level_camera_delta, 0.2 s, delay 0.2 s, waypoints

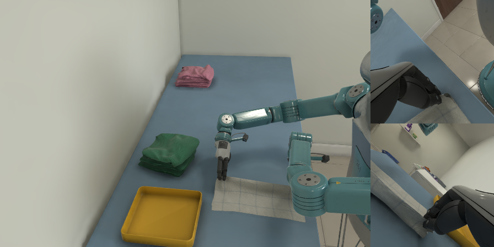R 104 916 1118, -10 90 -43, -20 -44 -87, 0, tips 15 37 125, 21 47 125, 5 46 125. L 371 917 1065, -5 96 -26, -18 -26 -95, 0, tips 15 -38 125, 21 -50 125, 4 -49 126. Base. Camera 966, -2 52 86, 100 4 0

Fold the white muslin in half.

R504518522494500501500t505534482i497479489m500489494 L504518522500500500500t505462480i497525487m501514491 B500500500
